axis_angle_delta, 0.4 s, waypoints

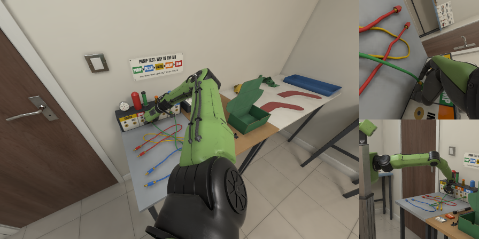R 482 -580 37, 37 -37 -85, 62 78 -6, 8, tips 19 31 105, 19 62 108, 7 45 63, -11 43 56. Base. Head -69 40. Camera 81 -79 572, 28 -71 -64, -93 -36 0

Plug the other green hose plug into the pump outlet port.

position: -0.4 0.3 -0.1; rotation: 0.94 -0.33 0.00 2.7; gripper: 0.9; thumb: 0.0 -0.1 0.0; index: 0.0 0.1 0.0; middle: 0.0 -0.1 0.8; ring: 0.1 -0.1 0.6
base: 0.0 0.0 0.1
